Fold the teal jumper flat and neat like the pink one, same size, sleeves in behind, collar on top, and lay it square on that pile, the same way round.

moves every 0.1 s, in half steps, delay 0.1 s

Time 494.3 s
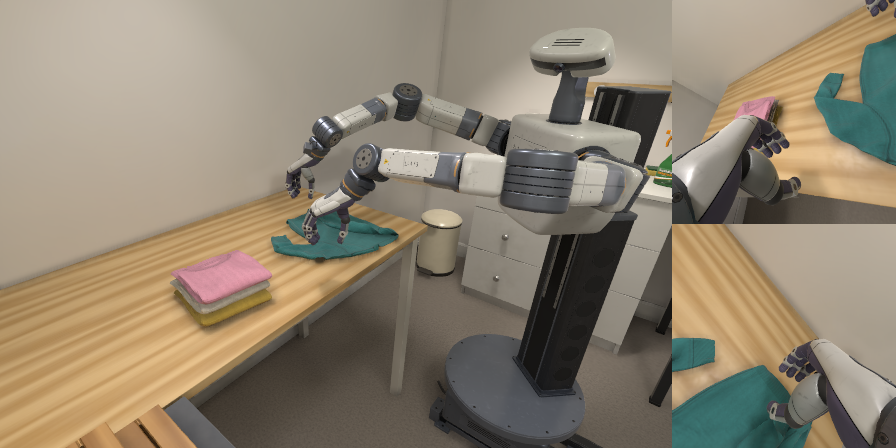C525 R474604539508600497408509539043t515518624i521576626m504576625r487576622l472578609e559538579 L497600457500600500598500482044t515483624i521424625m504424625r488423622l472421609e578542394

R474518500501500504500 L480516532500474500500
R473522499502500503500 L478520536500470500500
R472524497503500505500 L479526538500468500500
R473526499502500506500 L479530538500466500500
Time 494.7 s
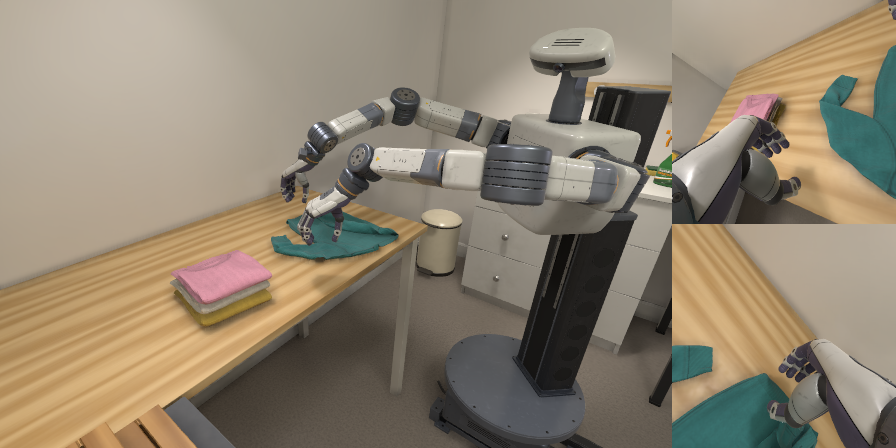C525 R469608539506600498408506539042t515518624i521576626m504576625r487576622l472578609e557542575 L493604464500600500600500502044t515483624i521424625m504424625r488423622l472421609e572544404

R477528498502500506500 L481530537498466501500e471508565
R478530500 L483534535498466501500e473508568
R481530500501500504500 L486536533500466500500
R484528498501500504500 L487538528500468500500
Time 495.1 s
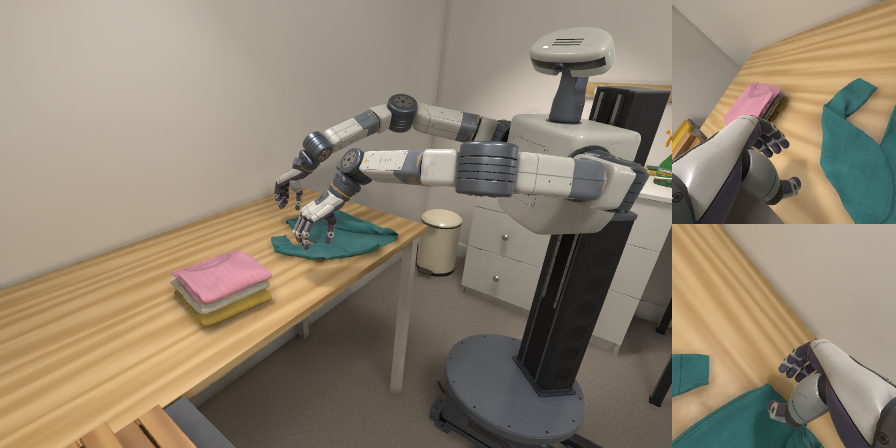C525 R463615539503600499408503539042t515518624i521576626m504576625r487576622l472578609e555547571 L489611472500600500596500528044t515483624i521424625m504424625r488423622l472421609e566546418

R487524499 L489538524500472500500
R491520501502500503500 L492532520500478500500
R496516501 L496526515500484500500
hold
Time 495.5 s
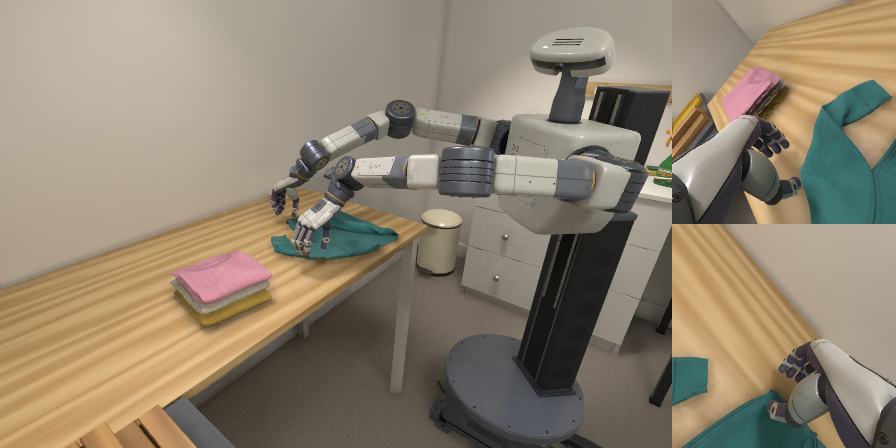C525 R461620539500600500408500539042t515518624i521576626m504576625r487576622l472578609e554550569 L487619477500600500589500546044t515483624i521424625m504424625r488423622l472421609e563551428

R500504500 L499504503
R500500500
hold
R498500501500504500500
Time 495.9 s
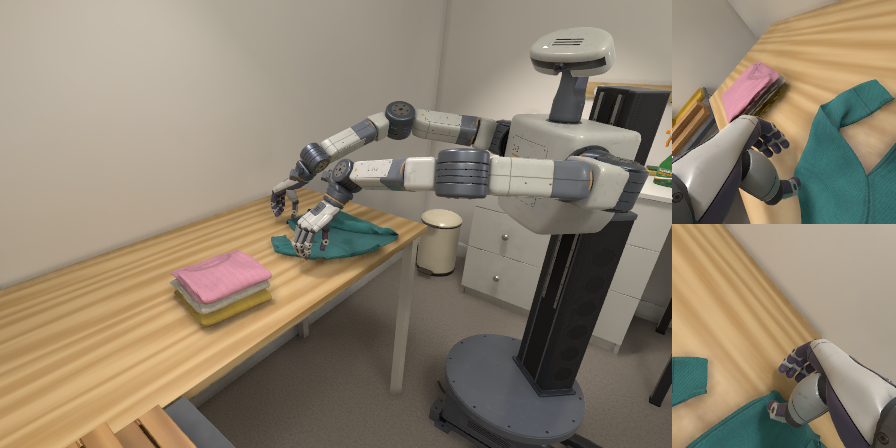C525 R461620539500600500408500539042t515518624i521576626m504576625r487576622l472578609e554550569 L486620477500600500588500548044t515483624i521424625m504424625r488423622l472421609e563552429

R496506498500514500500 L494506499500498500500
R496510493500524500500 L492512498
R496508493500518500500 L494510499
L497504499
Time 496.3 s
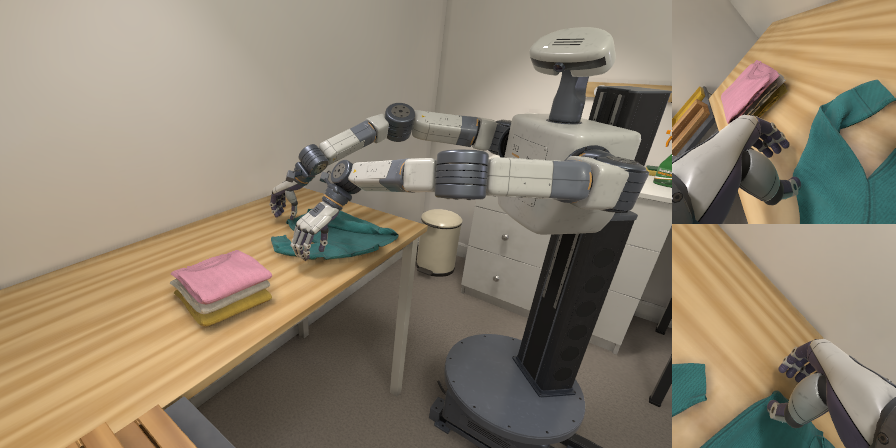C525 R460622538500600500413500549042t515518624i521576626m504576625r487576622l472578609e553552564 L485622477500600500588500548044t515483624i521424625m504424625r488423622l472421609e563553430

hold
hold
hold
hold
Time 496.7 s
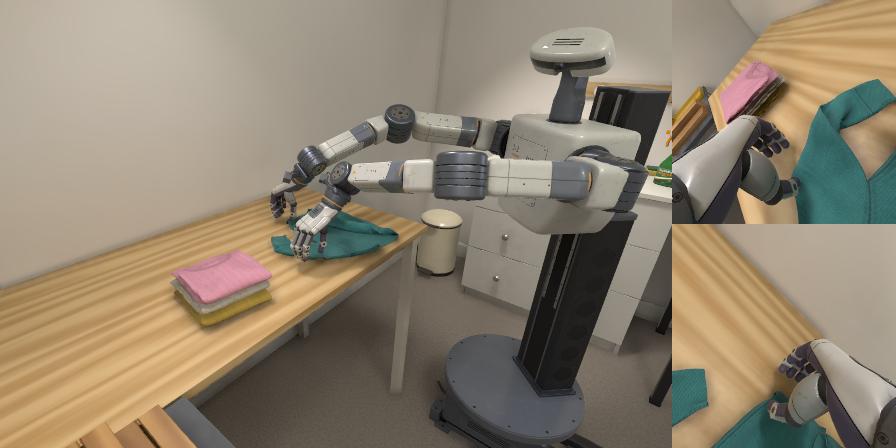C525 R460622538500600500413500550042t515518624i521576626m504576625r487576622l472578609e553552564 L485622477500600500588500548044t515483624i521424625m504424625r488423622l472421609e563553430

R500508500 L500508500
R501518502 L500518500
R501524502 L500524500
R498522501 L500522500
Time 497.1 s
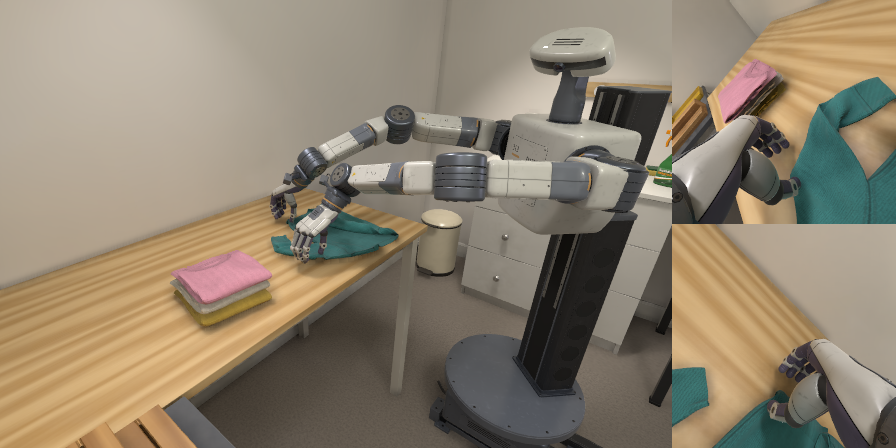C525 R460624538500600500413500550042t515518624i521576626m504576625r487576622l472578609e552554564 L485624477500600500588500548044t515483624i521424625m504424625r488423622l472421609e563555430

R497516499 L501518502
R500512500 L503514501
R502510499 L502510499
R500510500
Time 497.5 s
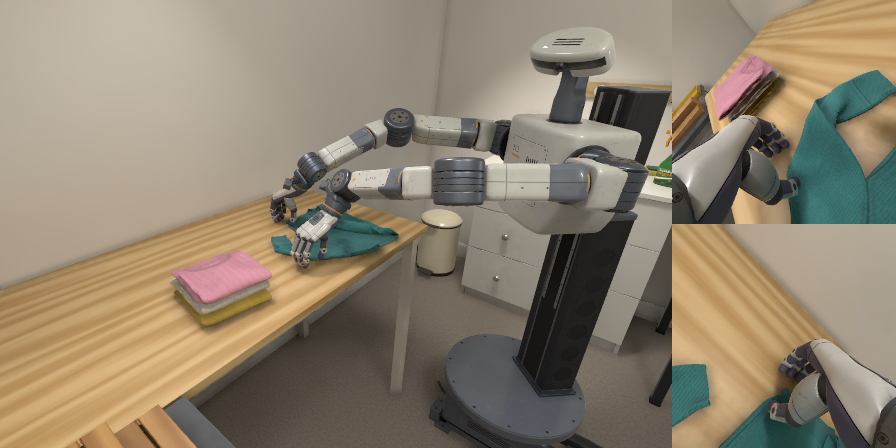C525 R460627538499600500413500550042t515519624i521576626m504576625r487576622l472578609e552555564 L485627477500600500588500548043t515481624i521424625m504424625r488423622l472421609e563557430

hold
Lt500502501
hold
Rt500499500
L500510500498500501500
Lt499503501
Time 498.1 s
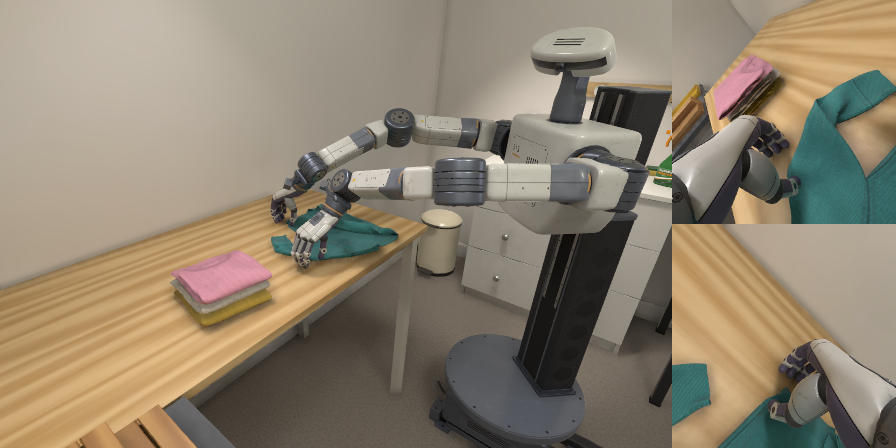C525 R460627538500600500413500550042t515519624i521576626m504576625r487576622l472578609e552555563 L485627477500600500587500548043t515482624i521424625m504424625r488423622l472421609e563557430

hold
Lt499503500
Rt500504501i500494500m500495500r500494500l500495500 Lt500495500i500505500m500504501r500505500l500504500
L500510500
Rt500504500i500494500m500495500r500494500l500495500 Lt500495500i500505500m500505500r500505500l500504500
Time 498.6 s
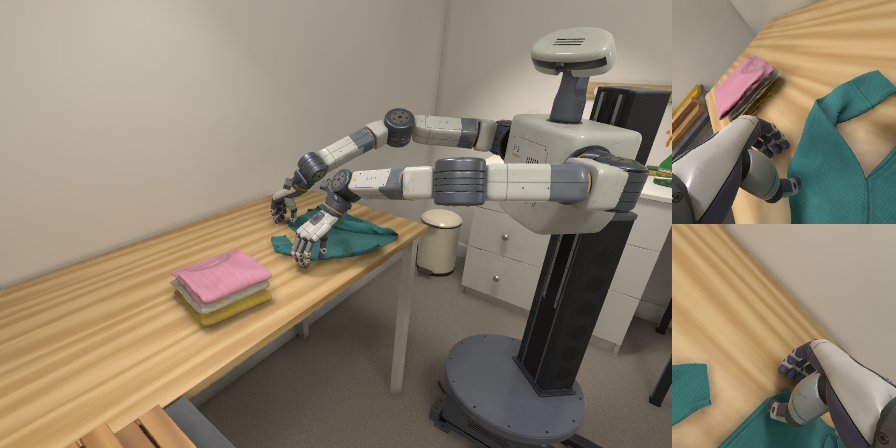C525 R460627538500600500413500550037t515520625i521571626m504572625r487571622l472574609e552555563 L486627477500600500587500548038t515480625i521427625m504427626r488427622l472424609e563556430

Rt500506500i500494500m500495500r500494500l500495500 Lt500494500i500505500m500506500r500505500l500504500
Rt500506500i500494500m500495500r500494500l500495500 Lt500494500i500505500m500506500r500505500l500504500
Ri500494500m500495500r500494500l500495500 L496508498t500494499i500505500m500505500r500505500l500505500
Rt501507500i500494500m500495500r500494500l500495500 Lt500493499i500505500m500506500r500505500l500505500
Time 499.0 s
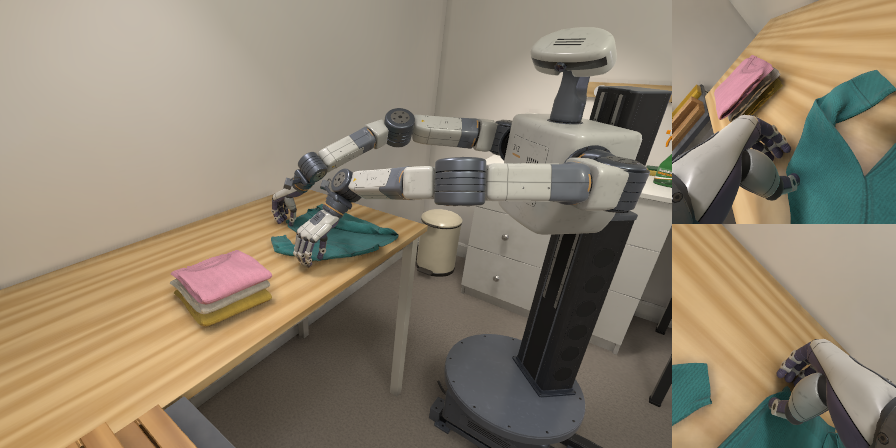C525 R460627538500600500413500550027t514523625i521564626m504566625r487564622l472568609e552555563 L486626477500600500588500548028t515476625i521433625m504433626r488433622l472429609e563556430

Rt501508499i500494500m500495500r500494500l500495500 Lt500494500i500505500m500506500r500505500l500505500
Rt501508499i500494500m500495500r500494500l500495500 Lt500495500i500505500m500506500r500505500l500506500
Rt500508499i500494499m500495500r500494500l500495500 Lt500495500i500505500m500506500r500505500l500506500
Ri500494500m500495500r500494500l500495500 Lt500494500i500505500m500506500r500505500l500506500
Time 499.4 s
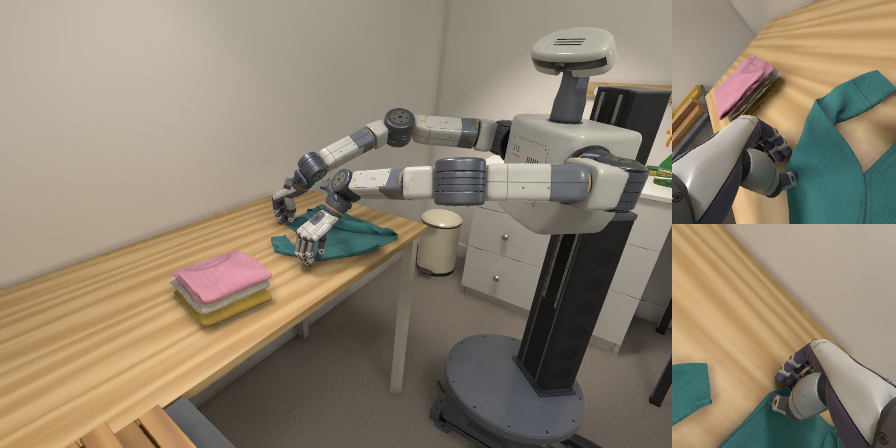C525 R460627538500600500413500550014t515529625i521557626m504560625r487557622l472562609e552555564 L486626477500600500588500548017t515472625i521440626m504441626r488439622l472436610e563556430

Rt500506500i500494500m500495500r500494499l500495500 Lt500494500i500506500m500506500r500505500l500506500
Rt501506500i500495500m500495500r500494499l501495500 Lt500494500i500506500m500506500r500505500l501506500
Rt501506500i500493499m500495500r500494500l501495500 Lt500493500i500506500m500506500r500505500l501506500
Rt501507500m500495500l500495500 L497510499t500493499i500506499m500506499r500506500l500506500
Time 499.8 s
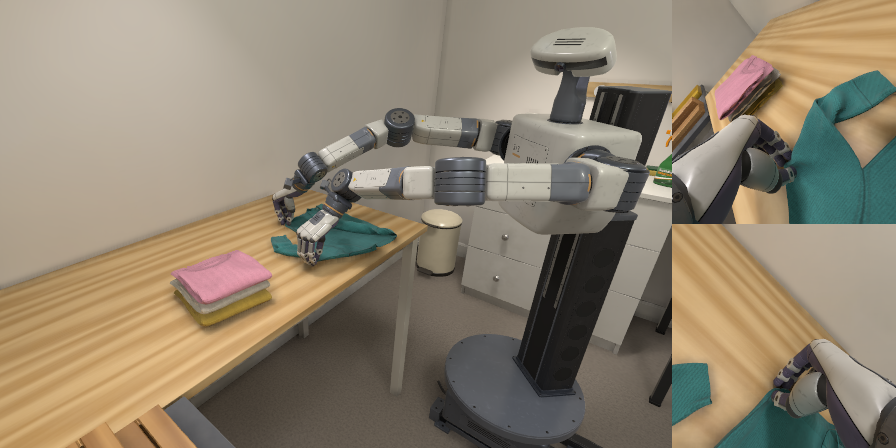C525 R460627538500600500413500550003t515534625i521550626m504554626r487549622l473556609e552555563 L486626477500600500588500548004t515466625i521446626m504448626r488445622l473444610e563556430

Rt500508500m500495500l500495500 Lt500492499i500507498m500505499r500506500l500506500
R498510504t500503499m500494499l500495500 Lt500492499r500506500l500505500
Rt501513496i500496498m500497498 Lt501490497m500502499
Rt503526490i499489495m500494497 Lt503476491i498511496m501507497
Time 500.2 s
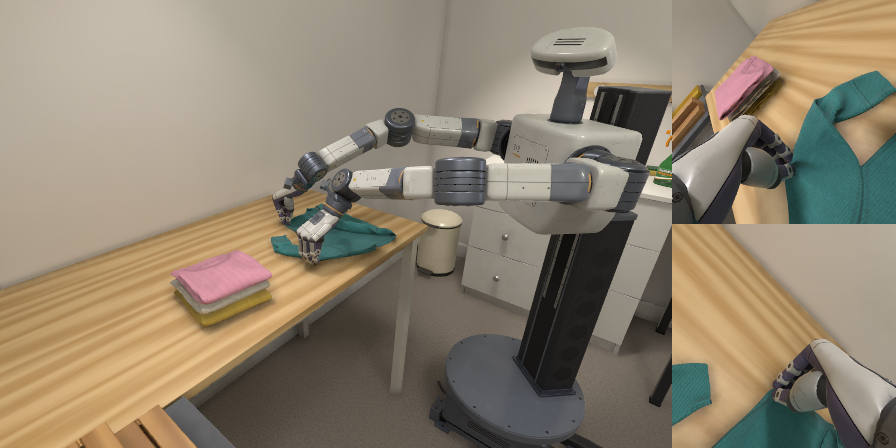C525 R460627538500600500413500550000t514535625i521546624m504549625r487547622l472550609e552555564 L485626477499600500588500548000t514463625i522450625m504451626r488452622l472450610e563556430

R498510501t505538483i498484492m501492495 Lt505465483i497518492m501510495
Rt506538481i497485492m501490495 L499508498t505463481i497520491m501511494
R498510501 Lm502511494
hold
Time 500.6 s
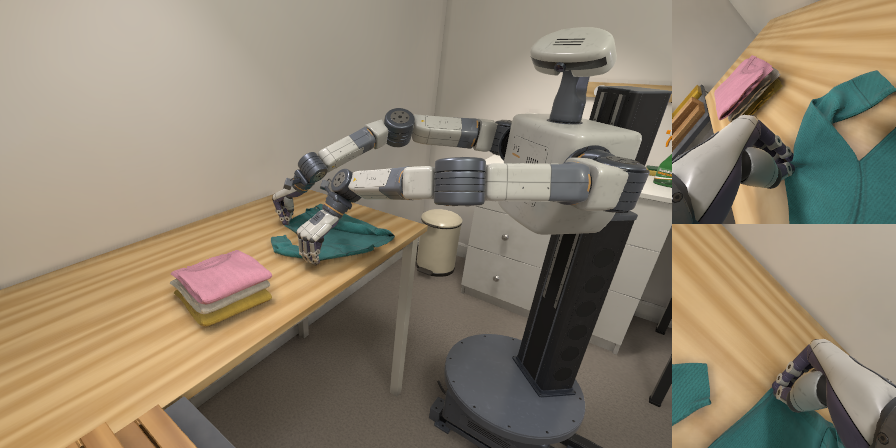C525 R460627538500600500413500550000t514540625i521544624m504551626r487547622l472549609e552555564 L486627477499600500588500548000t515461625i523451625m505452626r488453622l472451610e563556430

Lt505463481
Lt505462481i496520490
L499510498
R499510503
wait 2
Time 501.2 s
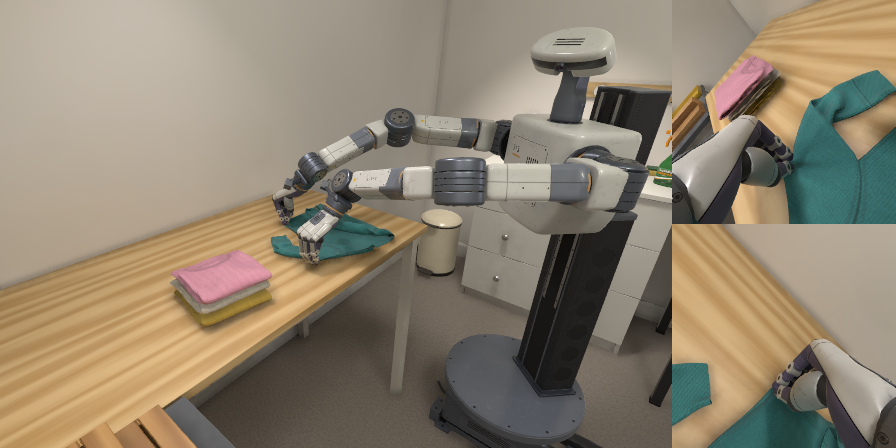C525 R460627538499600500413500550000t513540624i521545624m504551626r487547622l472549609e552555564 L486627478499600500588501548000t514460625i522449626m502452626r488453622l472451610e563557430

hold
hold
R498512501
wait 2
R502504499 L504498502
R504496495501500497500 L510488508
R504492492 L514480510499502498500
R506488491 L515474512
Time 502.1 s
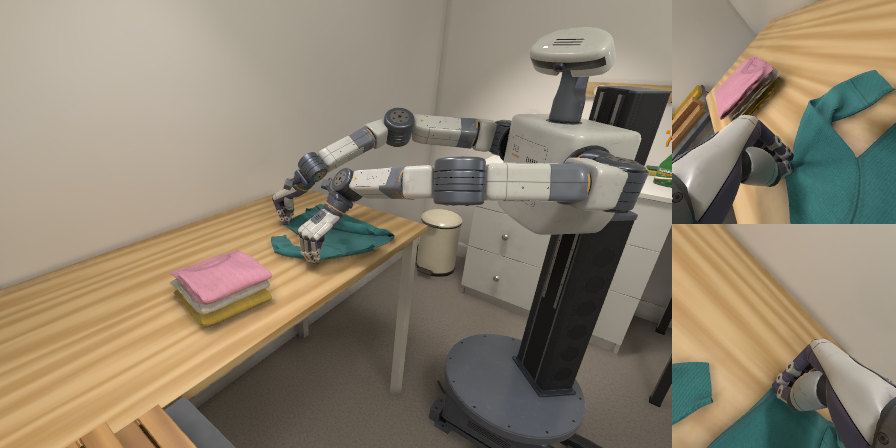C525 R460626537501600500413501550000t513541624i521545624m504551626r487547622l472549609e552554564 L487625479500600500588500548000t514460625i522449626m502452626r488453622l472451610e563555430

R507486493 L515472512500504500500
R506490494 L516476513502506499500
R506494494 L515478512502506499500
R504496495 L512478511500504500500
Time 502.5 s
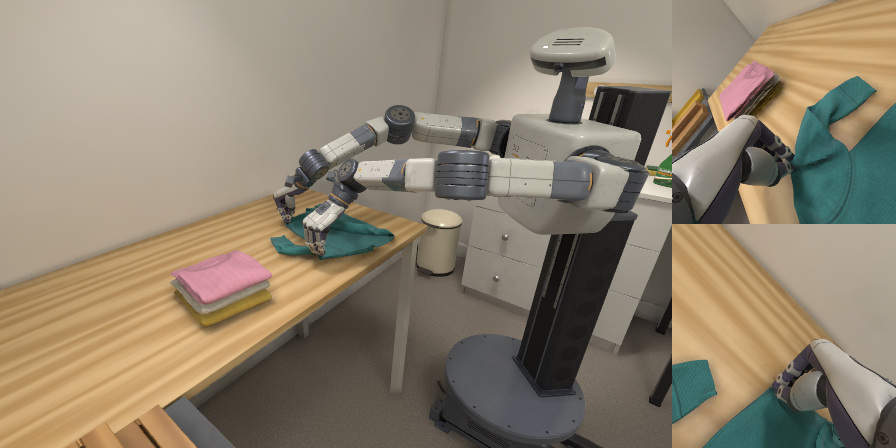C525 R462624535501600500413500550000t513541624i521545624m504551627r487547622l472549609e553552564 L490620481500600500589500545000t514459625i522449626m502452626r488453622l472451610e563551428

R503496498 L507486507
L503496505499502498500
hold
L499502498500500500500
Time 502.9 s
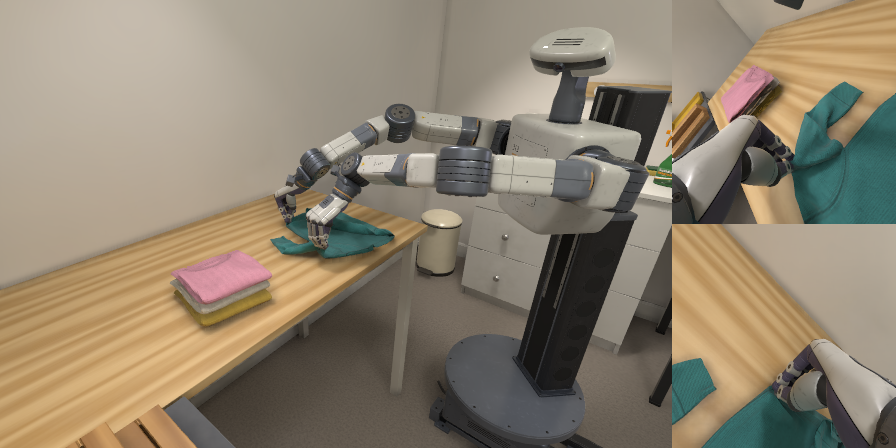C525 R462623535501600500413500550000t513541624i521545624m504551627r487547622l472549609e553552564 L492617483501600500590499543000t514459625i522449626m502452626r488453622l472451610e563550428

hold
hold
R501500502498500501500 L506490506500504500500
R501498502497500502500 L513480513500510500500
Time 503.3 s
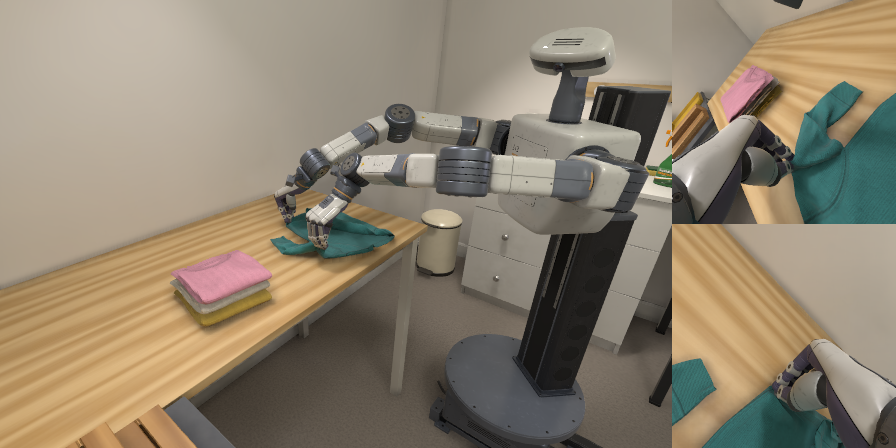C525 R462623535501600500413500550000t513541624i521545624m504551627r487547622l472549609e553551565 L492617483501600500590500543000t514459625i522449626m502452626r488453622l472451610e563550428

R502494506493502504500 L520472520500514500500e504478492
R504492507492500506500 L526468528501516502500t506464481e506472494
R505494511492500506500 L533470536501520502500
R508496512490500507500 L536474541500522500500
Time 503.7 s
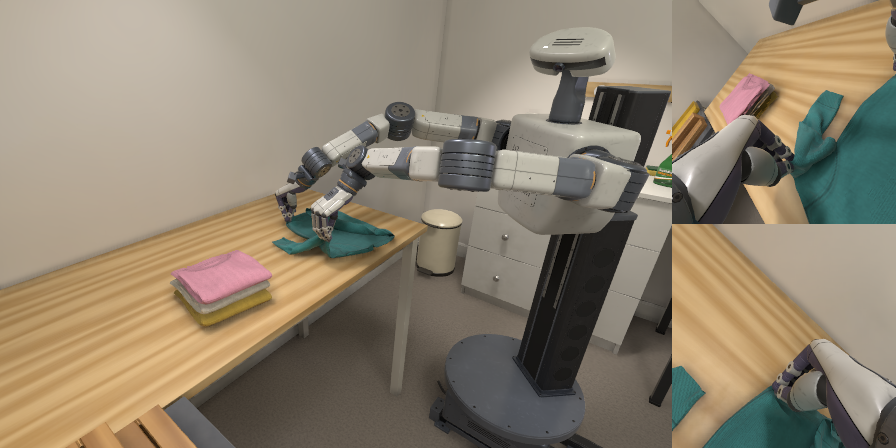C525 R463622536497600495413500550000t513541624i521545624m504551627r487547622l472549609e554550570 L497611488500600500594500533000t514459625i522449626m502452626r488453622l472451610e564545426

R507496514489500505500 L539480544500522500500
R508496516489500505500 L541484547500522500500
R510498515492500506500 L541494547500522500500
R509502513492500506500 L541504547502522499500e499494510
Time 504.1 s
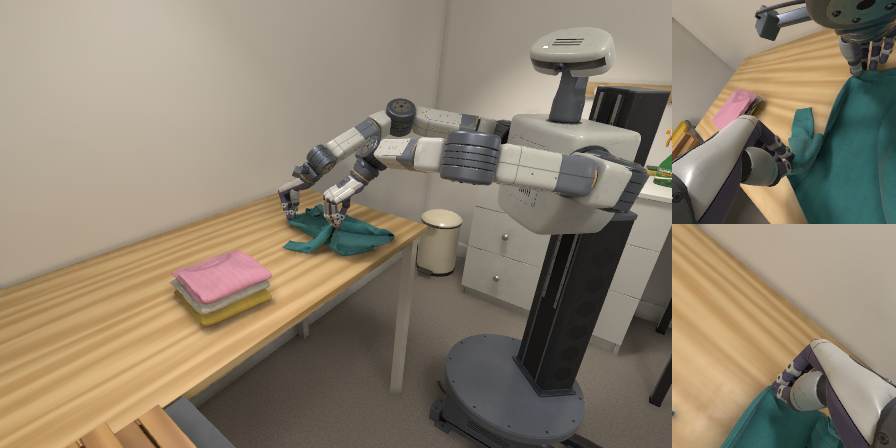C525 R464621539493599488413500550000t513541624i521545624m504551627r487547622l472549609e556548578 L505607497499600500599501517000t514459625i522449626m502452626r488453622l472451610e565543427

R509504513491500504500 L544514548501522497500
R508506512491500504500 L540520546500522500500
R508506509493500504500 L538528542500518500500
R507508507493500504500 L534532537502514499500
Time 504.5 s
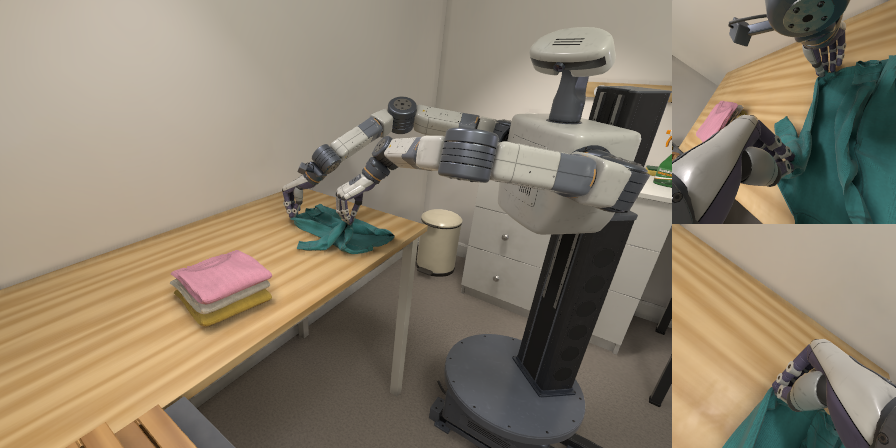C525 R466622541489598481413500550000t513541624i521545624m504551627r487547622l472549609e558548583 L514610507500600500600500501000t514459625i522449626m502451626r488453622l472451610e564544430

R505508504493500504500 L528536532502512499500
R503508505495500503500 L524540525500512500500
R502508503497500502500 L518536519500508500500
R502508503496500501500 L512528514500506500500e498510511
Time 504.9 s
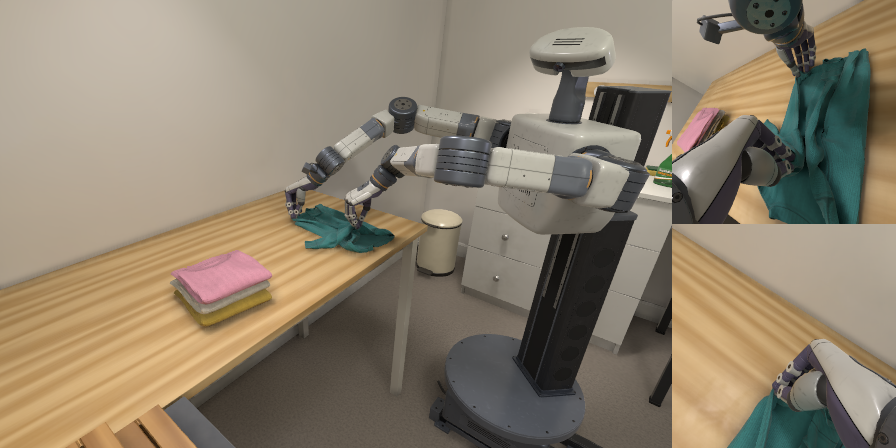C525 R467624542487597477413500550000t513541624i521545624m504551627r487547622l472549609e559549586 L520618514500600500600500492000t513459624i522449626m502451626r488453622l472451610e563548433

R501504502 L507516507e499500510
Le499500503
hold
L499502498
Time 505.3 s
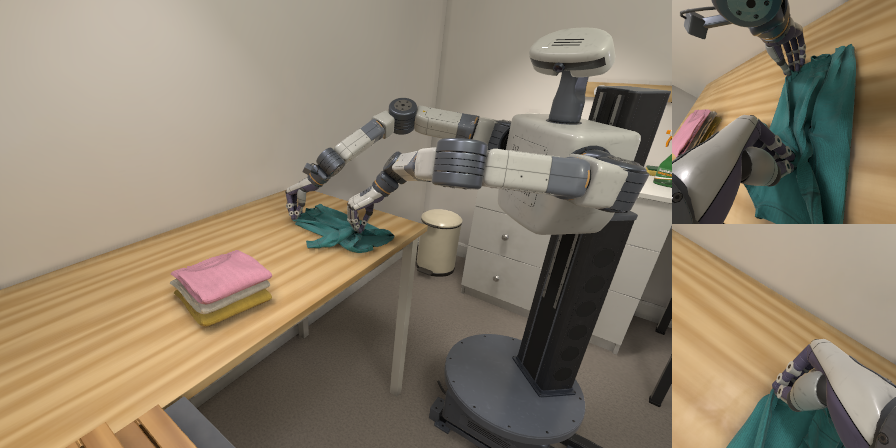C525 R467624542487596476413501550000t513541624i521545624m504551627r487547622l472549609e559549587 L521621515500600500600500490000t513459624i522449626m502451626r488453622l472451610e563549434

hold
hold
hold
R502500506498500504500 L501500502
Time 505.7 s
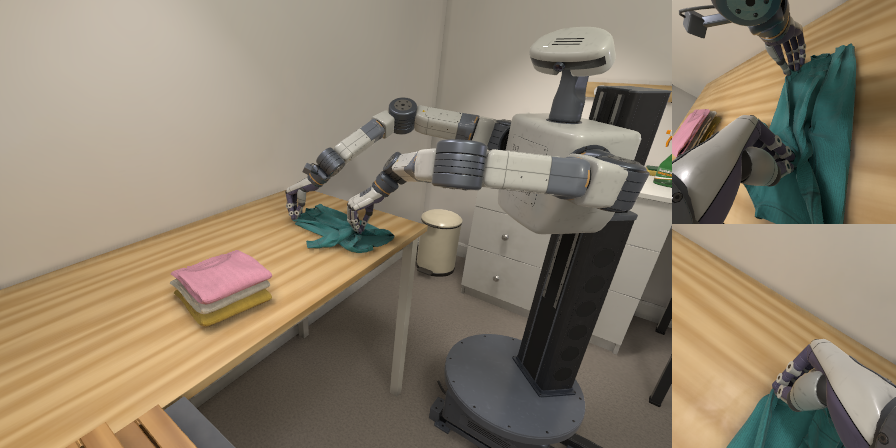C525 R467624542487596476413501550000t513541624i521545624m504551627r487547622l472549609e559549587 L521621515500600500600500490000t513459624i522449626m502451626r488453622l472451610e563549434

R505502511494500506500 L502502503
R507502514492500506500 L503504505
R508502512491500504500 L503504505
R504502507493500504500 L502504503
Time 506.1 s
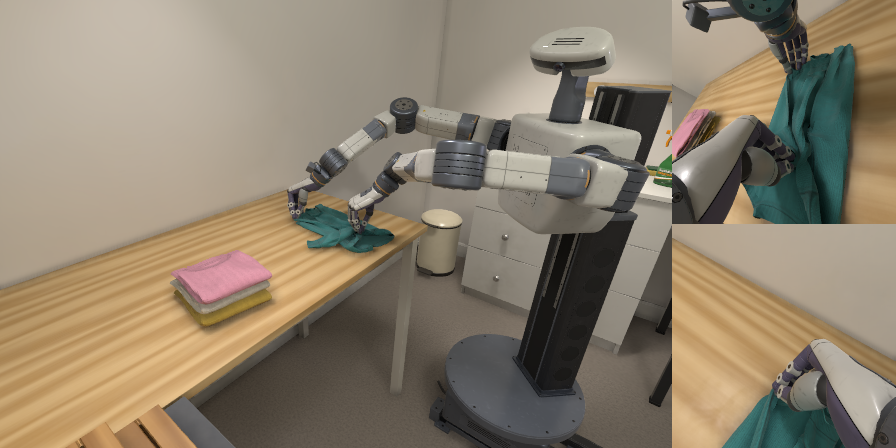C525 R468624545483594471413500550000t513541624i521545624m504551627r487547622l472549609e562550592 L522622516500600500600500490000t513459624i522449626m502451626r488453622l472451610e563549435

Rm501487493
R500500500
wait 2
Rt507534482
Rt506528486i498490495m502491495r500503500l499502500 Lt505471485i497517492m503508495r500497500l500498500
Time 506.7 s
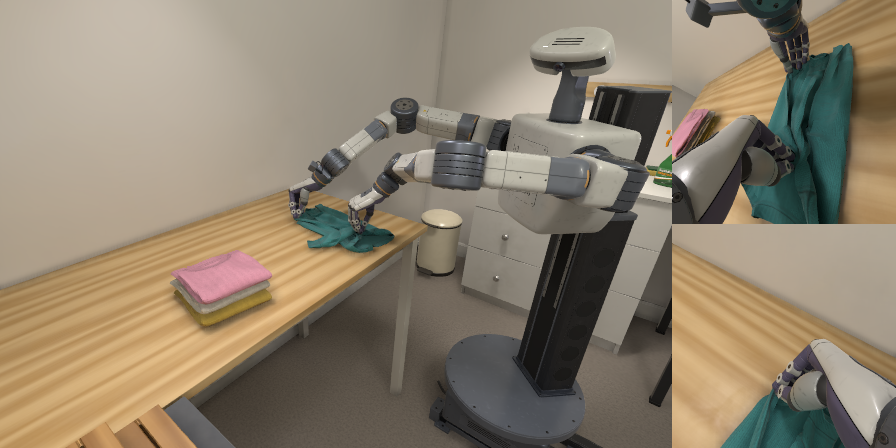C525 R468624545482594470413499550000t512541624i521545624m503551627r487547622l472549609e562550593 L522622516500600500600500490000t513459624i522449626m502451626r488453622l472451610e563549435

Rt504510495i500505501m501502497r500507500l499509501 Lt503490494i499503497m502497498r499491500l498491501
Rt502491500i500516502m501511500r499516500l499516501 Lt502508499i499489500m502487499r500484500l499486500
Rt501484501i498517501m500512499r500514500l501516500 Lt501514501i499486500m501488500r500488500l501488500
Rt502482502i500513501m500512500r501508499l501510499 Lt501517502i498486500m501486500r501492499l501492499
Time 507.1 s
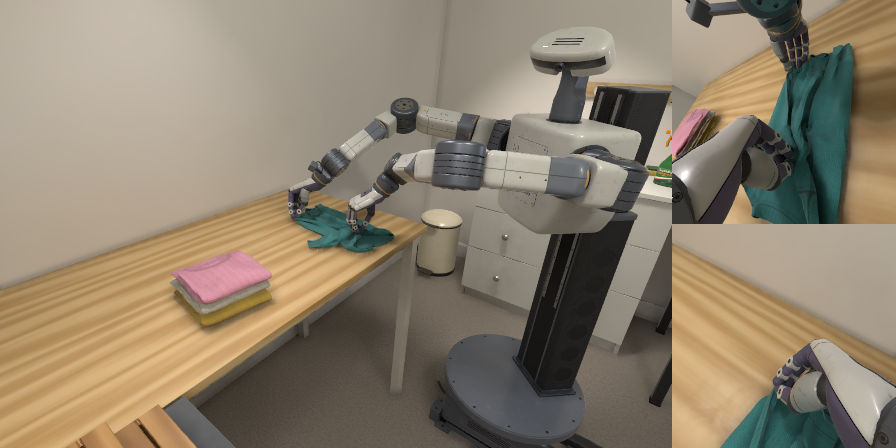C525 R468624545482594470413499550008t515536623i522558625m504561626r487560622l472563610e562550593 L522622516500600500600500490008t515464623i522441626m504440625r487439622l472438610e563549435

Rt500491501i499507500m500505499r501506500 Lt500509501i499493500m500493500r500495500l501494499
Rt500498500i499503500 Lt500502500i500499500m500497500
Rt500501500m500499500 Lm500501500
Li500501500
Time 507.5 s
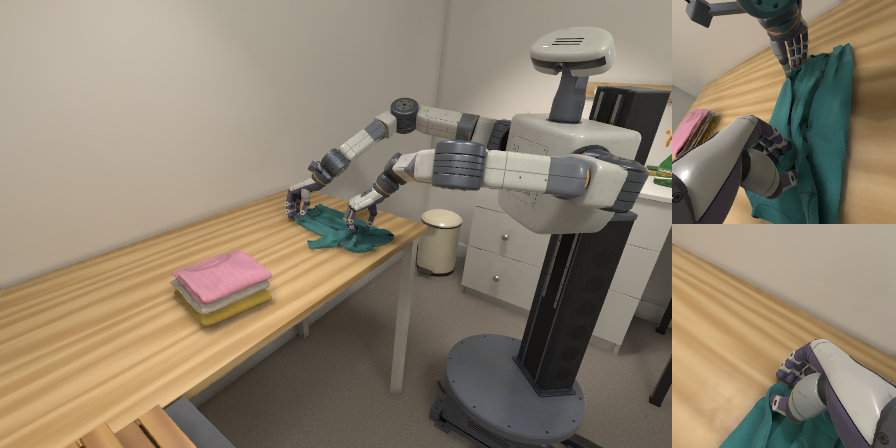C525 R468624545482594470413499550022t515528624i521565626m504566625r488566621l472568609e562550593 L522622516500600500600500490022t515472624i521435626m504435625r487434622l473432609e563549435

hold
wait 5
R501484502502498496500t500492500i500508500m500508500r500508500l500509500 L498478501t500508500i500492500m500492500r500491500l500492500
R502466506504496495500t500489500i500511500m500511500r500511500l500511500 L498458501t500510500i500490500m500490500r500490500l500490500
R506452508507494496500 L500452500498496501500
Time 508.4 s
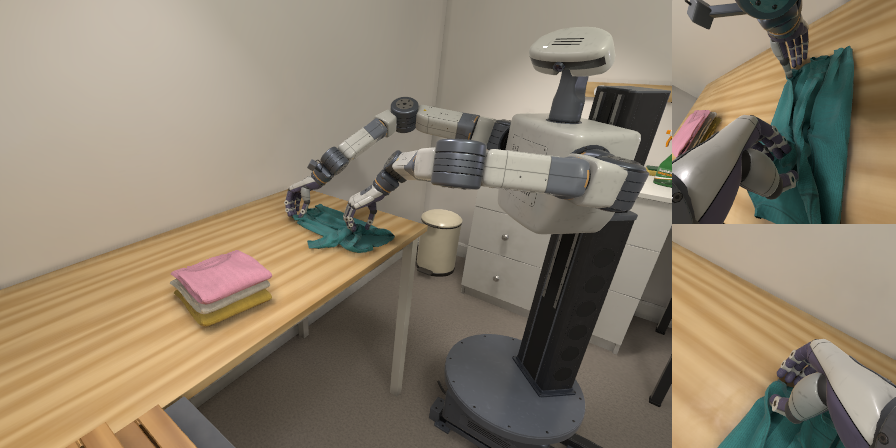C525 R469621545484594471413500549035t515522624i521572626m504572625r488573622l472575609e562548593 L521617516500600500600500490035t515478624i521428626m504428625r487427622l472426609e563547434

R513448513510492493500 L494458499497494499500e505474504
R527450523513486494500 L476468492499488498500e504478507
R543454532514480496500 L453482483500484500500
R562458536514478496500e547464553 L433490475500482500500
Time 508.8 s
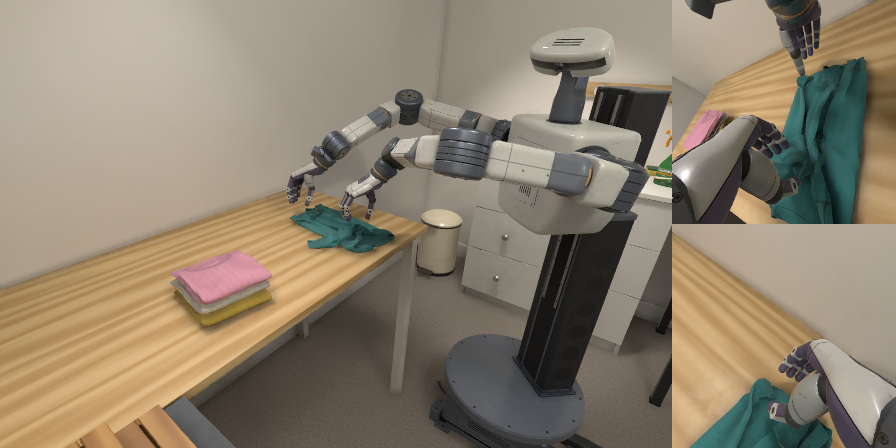C525 R475610550490597478408499540044t515517624i521576626m504577625r488577622l472578609e567541599 L516611514500600499600500499042t515482624i521425626m504425625r487425622l472423609e564543436

R576464539514478493500e554480563 L420494466500482500500
R583470539514476493500e561496570 L415494463500482500500
R583474539513476494500e562500565 L420498466500484500500
R580478534511480495500e562500557 L432502473501486502500
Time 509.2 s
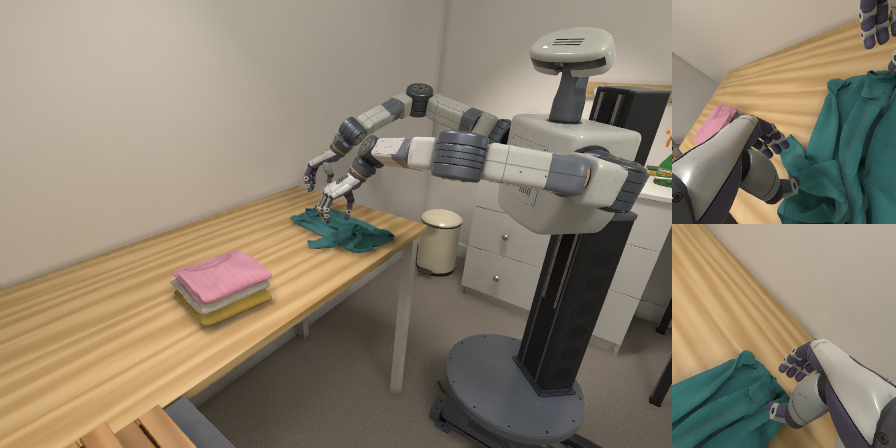C525 R492603559497599487403500523044t515517624i521576626m504577625r488577622l472578609e580539613 L499610507501600500599499512042t515482624i521425626m504425625r487425622l472422609e563546438

R579480529509484496500 L445504479499488503500
R581482525508484497500 L453508480499490503500e496526515
R582484522508486497500 L459516482498490501500e496540512
R583486520508486497500 L461524485500492500500e496546515
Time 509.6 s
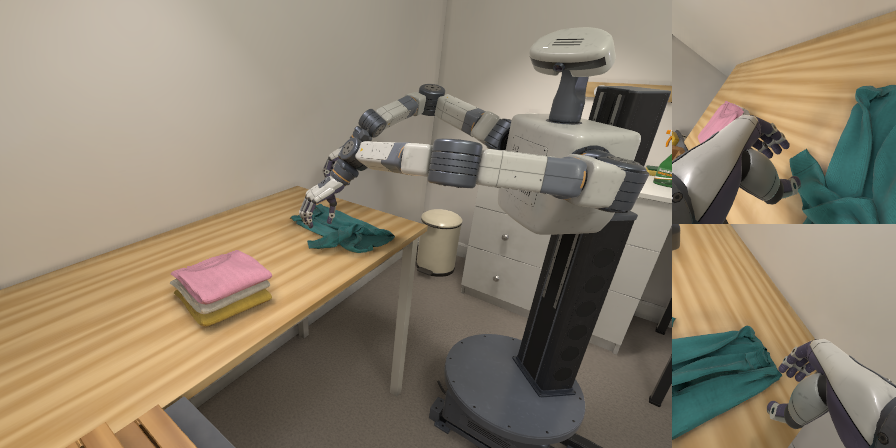C525 R510599565499600494401500512044t515517624i521576626m504577625r488577622l472578609e594540624 L488611502500600499598500520042t515482624i521425626m504425625r487425622l472422609e562552441

R581488518506486498500 L465530487501492502500e495548518
R579492515506488498500e560540537 L470532487501492502500e498546516
R573494512506490498500 L477530491498492501500e502540518
R559498509504492499500 L482526495498494501500e502530518
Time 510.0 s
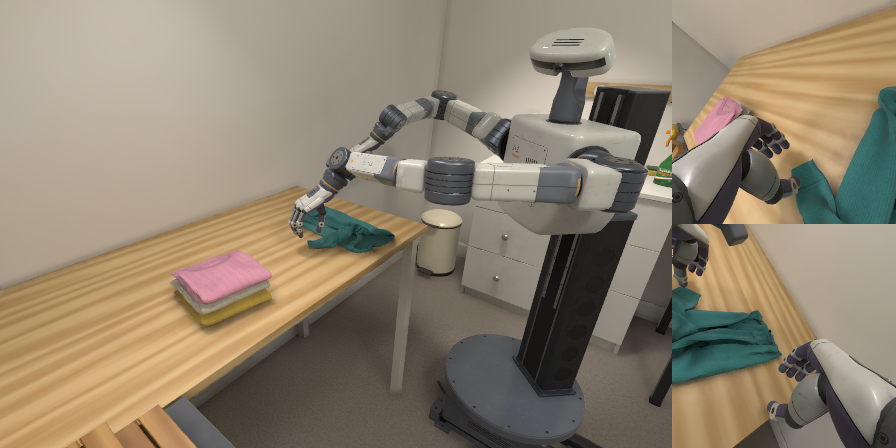C525 R527597568500600499400500503044t515517624i521576626m504577625r488577622l472578609e607547631 L482618500500600499597500525042t515482624i521425626m504425625r487425622l472422609e562562445

R542498506502494499500 L488522496500496500500e504524509
R523500502502496499500
L499504498
hold
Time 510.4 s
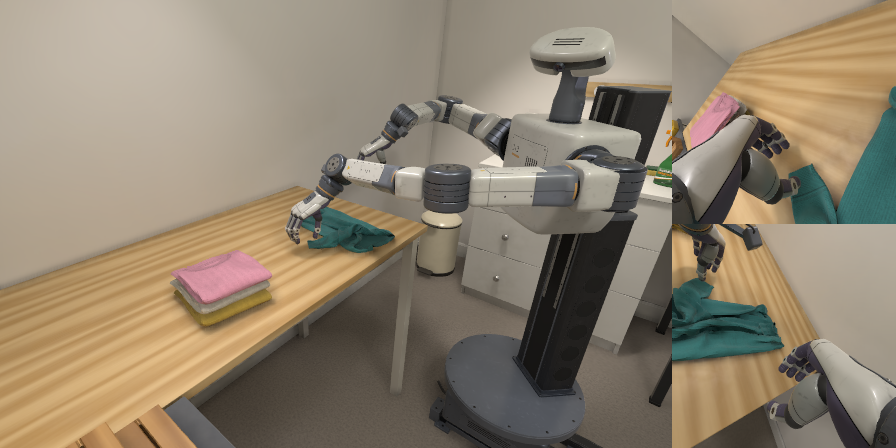C525 R533597569500600500400500500044t515517624i521576626m504577625r488577622l472578609e611550633 L480621499500600499596500527042t515482624i521425626m504425625r487425622l472422609e562565446

hold
L501502502
L506512501
L508524502
L508528502
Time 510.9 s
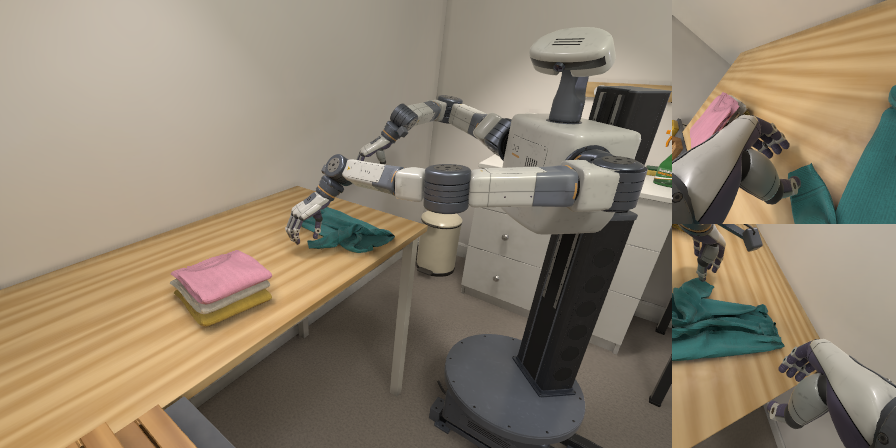C525 R533597569500600500400500500044t515517624i521576626m504577625r488577622l472578609e611550633 L481623499500600499596500527042t515482624i521425626m504425625r487425622l472422609e562566446

L506526501
L503518501
L500512500
L500512500
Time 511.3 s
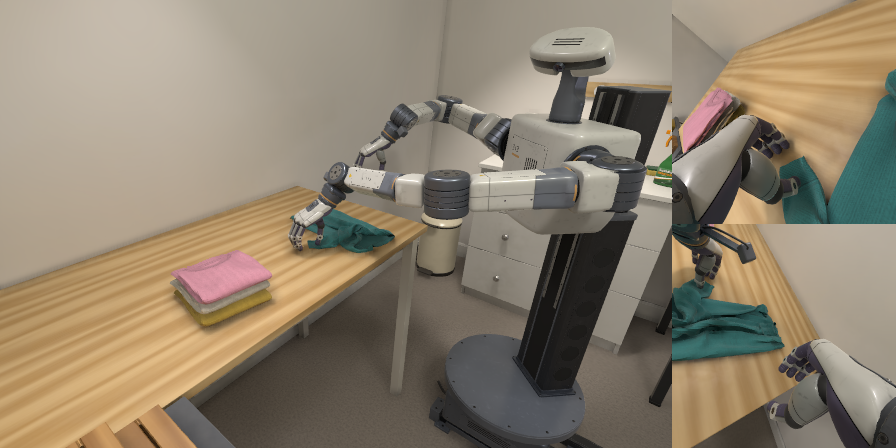C525 R533597569500600500400500500044t515517624i521576626m504577625r488577622l472578609e611550633 L482627500500600500596500527042t515481624i521425626m504425625r487425622l472422609e562568446

L500510500
L500508500
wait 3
Lt500495501i500505500m500505500r500505500l500506500
Lt500495500
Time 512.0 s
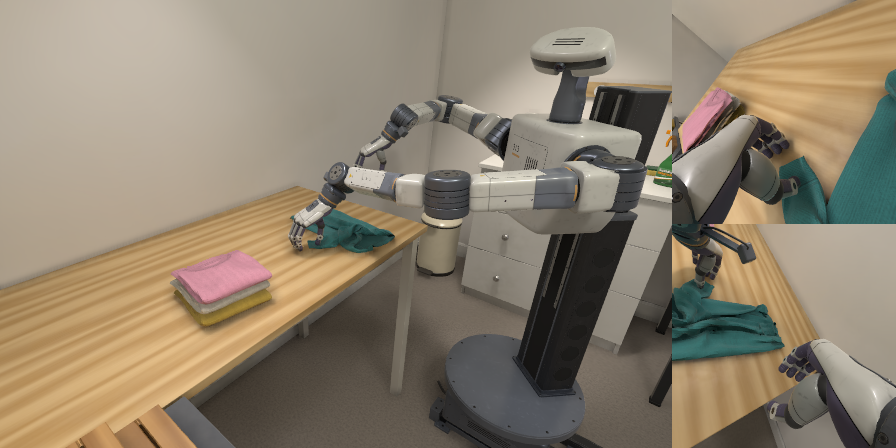C525 R533597569500600500400500500044t515517624i521576626m504577625r488577622l472578609e611550633 L482627500500600500596500527042t515481624i521425626m504425625r487425622l472423609e562568446

Lt500495500i500506500m500505500r500505500l500506500
L499508498t500494500i500506500m500505500r500505500l500505500
Li500506500m500505500r500505500l500505500
Lt501494500i500506500m500505500r500506500l500505500
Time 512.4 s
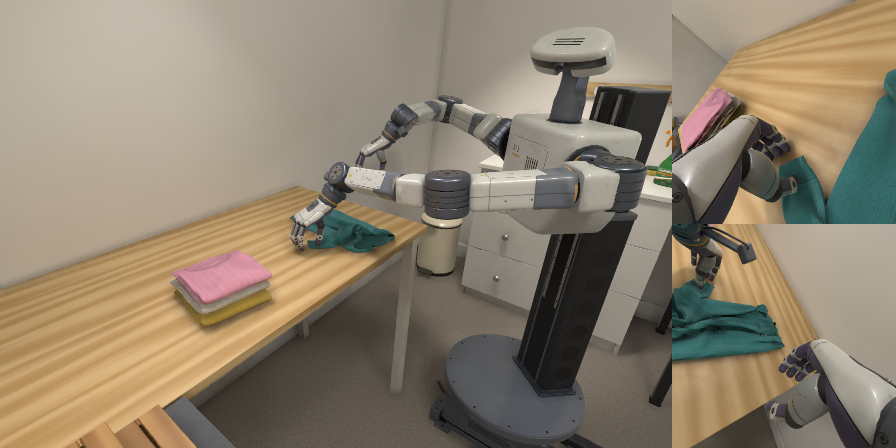C525 R533597569500600500400500500044t515517624i521576626m504577625r488577622l472578609e611550633 L482627500501600500596499527031t514478625i521433626m504432625r487432622l472431609e562568446

Lt501493500i500506500m500505500r500506500l500505500
L497506499t501493500i500506500m500505500r500506500l500505500
Lt501493500i500506500m500505500r500506500l500505500
Lt500493500i500506500m500505500r500506500l500505500
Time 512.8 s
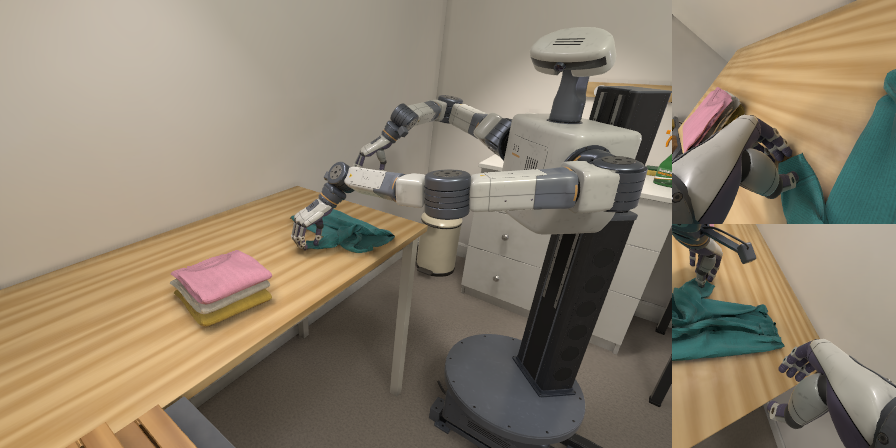C525 R533597569500600500400500500044t515517624i521576626m504577625r488577622l472578609e611550633 L482627500501600500596499527019t514473625i521440626m504438626r487439622l472437609e562568446

Lt501492500i500506500m500505500r500506500l500505500
L499508498t501492499i500507500m500506500r500506500l500505500
Lt501491499i500507499m500506500r500506500l501505500
Lt500492499i500507498m500506499r500506500l501505500
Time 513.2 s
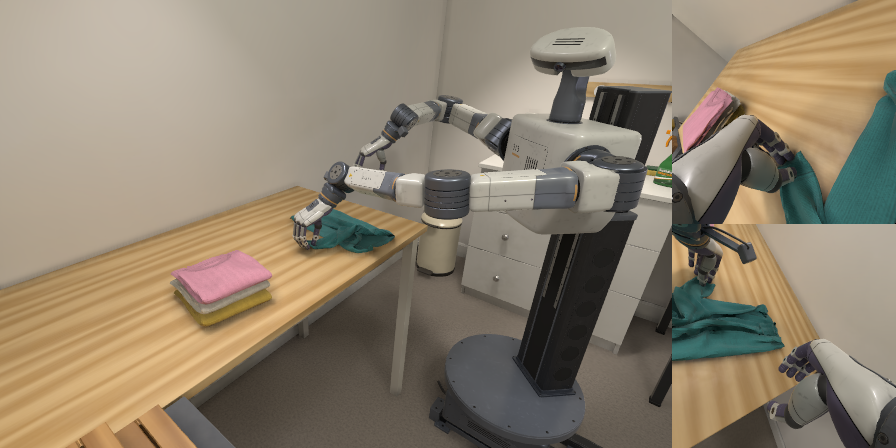C525 R533597569500600500400500500044t515517624i521576626m504577625r488577622l472578609e611550633 L482627500500600500596500527005t515466625i521447626m504445626r487447622l472443609e562568446

Lm500506499r500506499l500505500
Lt501498500m500505500l500505500
Lt501491498m500501500
Lt503477492i499511496m500504497
